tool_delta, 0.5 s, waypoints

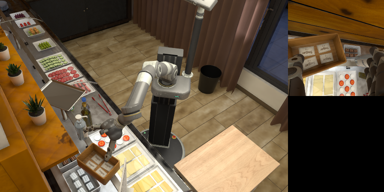R -193 1085 749, -61 79 -10, -54 -32 78, 152, tips 0 -92 176, 30 90 178, 0 90 178, -30 90 178. Camera 2512, 3 70 71, 100 -4 0

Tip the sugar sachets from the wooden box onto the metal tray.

R441478523487497503500t500500500i500500500m500500500r500500500
